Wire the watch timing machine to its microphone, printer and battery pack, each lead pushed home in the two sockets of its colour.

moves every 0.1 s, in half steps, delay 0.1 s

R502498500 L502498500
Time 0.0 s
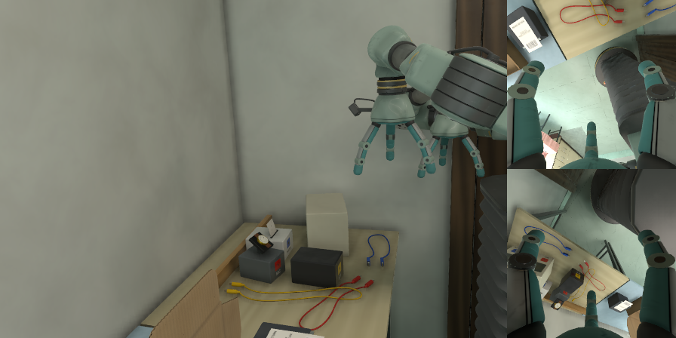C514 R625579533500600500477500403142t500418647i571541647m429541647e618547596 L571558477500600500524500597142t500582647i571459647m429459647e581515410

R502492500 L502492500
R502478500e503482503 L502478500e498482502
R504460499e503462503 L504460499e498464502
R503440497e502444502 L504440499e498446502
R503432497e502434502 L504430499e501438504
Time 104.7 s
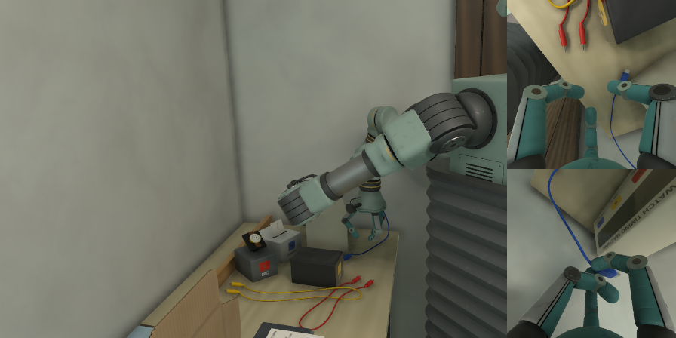C514 R583605607476590537404473503014t500527599i509503632m492504630e656586570 L574628547495600503405495530040t500533635i518490633m474484633e523585502

R514604516 L466406609501434496500m504503500e498420570
R509592523504502501500 L458432631501426496500t500497499m504503500e515440570
R504576530 L453454643501420496500t500498501m500501500e527456570
R501558526 L449468648501418496500t500498499i495503497m507504497e540468573
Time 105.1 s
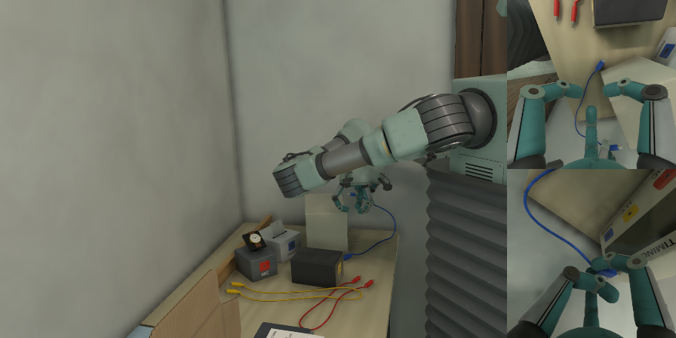C514 R585621611477589539404473505014t500527599i509503632m492504630e661592568 L568614564497600501400497494033t500526632i519489633m479488633e522571513

R501546516 L449476648501418496500t500497500i501500500m502501500e551474577
R501528504 L450476650502418498500t500495498i495503497m506503497e563474583
R502514500 L449478648502422498500t500490496i490506494m510506494
L452474641502430500500t500499500i502499501m498499501
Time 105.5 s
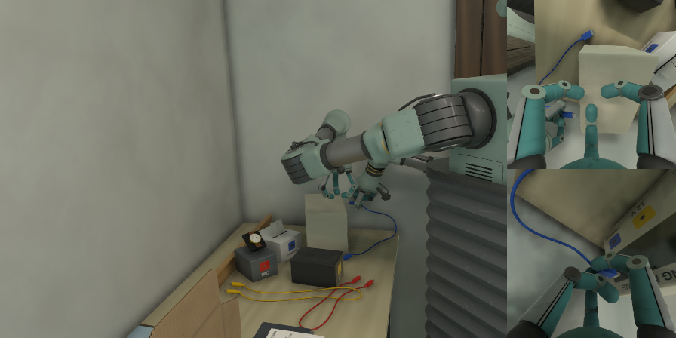C514 R584628614477589539404473505014t500527599i509503632m492504630e663593568 L560610586499600500411499455027t500523632i518490631m482490631e528565525

L456472632502440500500t500502502i505497503
L471482613500452500500
L489498594500462500500
L501522563500476502500
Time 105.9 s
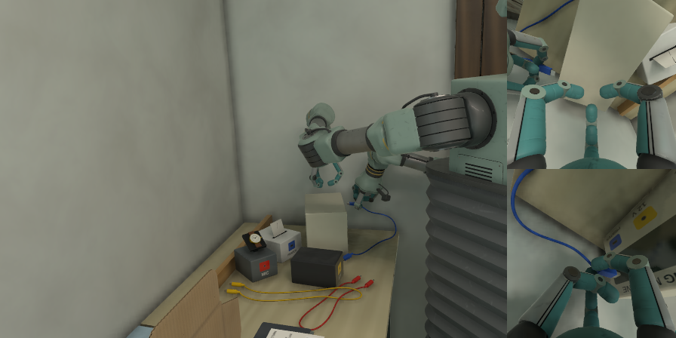C514 R584629614477589539404473505014t500527599i509503632m492504630e663593568 L552607610501600499434500424027t500522633i519490632m481489632e541558539

L507540533
L504540509
hold
L503510495
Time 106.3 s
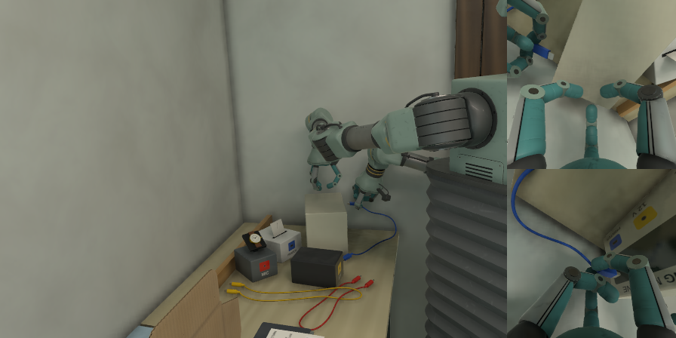C514 R584629614477589539404473505014t500527599i509503632m492504630e663593568 L553612617500600499441499420029t500522633i519489632m480489632e552556546

hold
hold
hold
L503496495
hold
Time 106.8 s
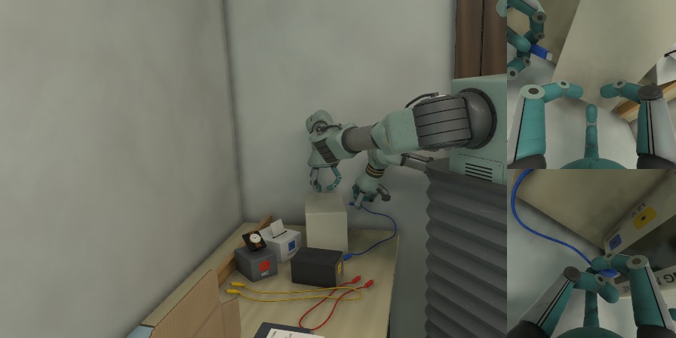C514 R584629614477589539404473505014t500527599i509503632m492504630e663593568 L553613617500600500440500420029t500522633i519489632m480489632e552557546

L503496493
L502496491
hold
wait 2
R503528497497502495500 L501502496
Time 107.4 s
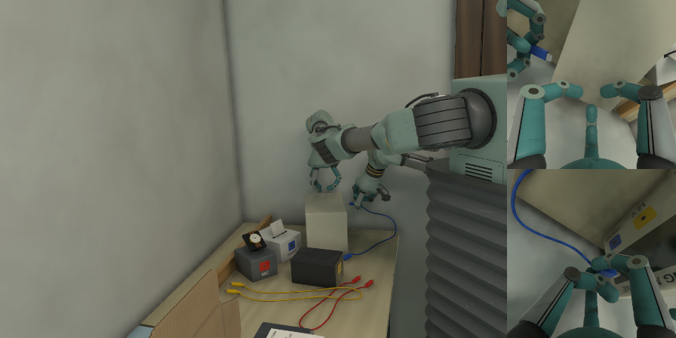C514 R584629614477589539404473505014t500527599i509503632m492504630e663593568 L553613616500600500440500420029t500522633i519489632m480489632e552558545

R501560496496504489500 L501506496
R499586494492504483500 L501512496
R497588495494504483500 L503512495
R493572495495504487500 L501514496
